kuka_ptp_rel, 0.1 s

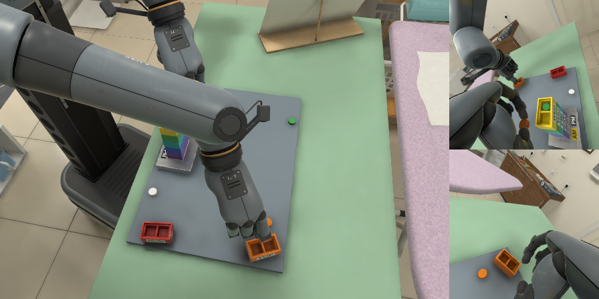R joints 94 41 -115 64 -102 54 -88, 696 -189 92, -1 1 -100, 79 -61 -1, 15, tips 17 24 108, 26 68 109, 6 44 75, -13 40 67. L joints 40 26 -53 122 26 -90 43, 478 -55 175, -1 4 -100, -84 55 3, 5, tips 17 -30 107, 25 -59 109, 6 -44 67, -13 -42 60. Torso joints 727. Base. Camera 800 -403 674, -30 46 -83, 86 52 -2

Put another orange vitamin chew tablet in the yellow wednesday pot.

R: PTP_REL {A1 -1.72, A2 -2.28, A3 0.49, A4 -4.99, A5 0.75, A6 0.28, A7 -1.45}
R: GRIP(15.0)
L: PTP_REL {A1 -0.25, A2 -0.51, A3 -1.05, A4 -1.00, A5 -0.97, A6 0.96, A7 0.34}
L: GRIP(0.0)
